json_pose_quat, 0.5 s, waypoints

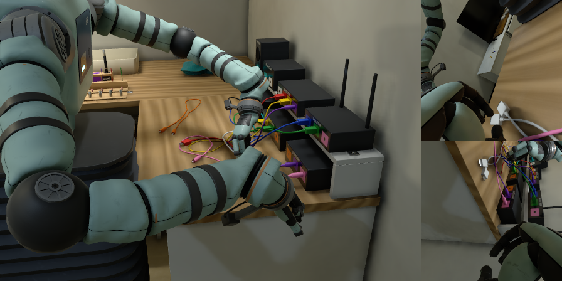R 491 -331 73, 50 -18 -85, 33 94 0, 8, tips 14 25 91, 15 54 92, 5 37 63. L 451 -28 60, 11 -18 -98, 51 85 -10, 8, tips 14 -25 91, 15 -54 92, 5 -37 62. Base. Camera 252 -894 531, 12 90 -43, 99 -14 -2
{"right": {"position": [0.491, -0.331, 0.073], "rotation": [0.272, 0.162, 0.947, -0.047], "gripper": 0.008, "thumb": [0.014, 0.025, 0.091], "index": [0.015, 0.054, 0.092], "middle": [0.005, 0.037, 0.063]}, "left": {"position": [0.451, -0.028, 0.060], "rotation": [0.077, 0.261, 0.959, -0.075], "gripper": 0.008, "thumb": [0.014, -0.025, 0.091], "index": [0.015, -0.054, 0.092], "middle": [0.005, -0.037, 0.062]}, "base": [0.000, 0.000, 0.000]}

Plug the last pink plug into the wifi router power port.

{"right": {"thumb": [0.014, 0.024, 0.091], "index": [0.015, 0.054, 0.091], "middle": [0.005, 0.036, 0.062]}, "left": {"position": [0.412, 0.020, 0.059], "rotation": [0.062, 0.556, 0.822, -0.107], "gripper": 0.007, "thumb": [0.015, -0.025, 0.090], "index": [0.014, -0.054, 0.092], "middle": [0.005, -0.036, 0.062]}}
